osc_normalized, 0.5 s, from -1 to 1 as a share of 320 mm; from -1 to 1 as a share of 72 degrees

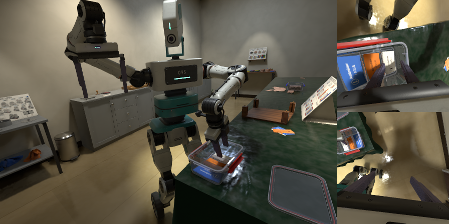R 347 -413 378, 0 0 -100, 0 -100 0, 128. L 450 43 57, -16 37 -91, -37 83 41, 56. Base. Camera 970 -407 464, -89 33 -30, 37 93 -8

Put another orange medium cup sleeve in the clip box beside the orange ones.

[0.000, 0.000, 0.000, 0.000, 0.000, 0.000, -1.00, 0.011, -0.024, 0.056, 0.000, 0.000, 0.000, 0.18, 0.000, 0.000, 0.000]
